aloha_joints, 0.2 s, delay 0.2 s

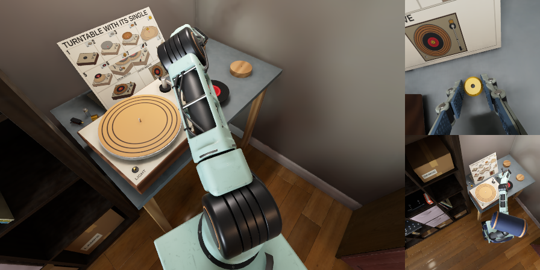R joints 8 68 -32 55 -114 -52 103, 772 -196 826, 47 18 -87, 37 -93 0, 35. Torso joints 314. Base. Head -29 53. Camera -16 99 1441, 52 -29 -80, -49 -87 0
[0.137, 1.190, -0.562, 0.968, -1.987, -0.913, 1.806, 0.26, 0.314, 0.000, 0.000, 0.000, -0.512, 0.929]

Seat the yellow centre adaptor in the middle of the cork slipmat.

[0.139, 1.175, -0.571, 0.958, -1.999, -0.942, 1.808, 0.22, 0.314, 0.000, 0.000, 0.000, -0.512, 0.929]
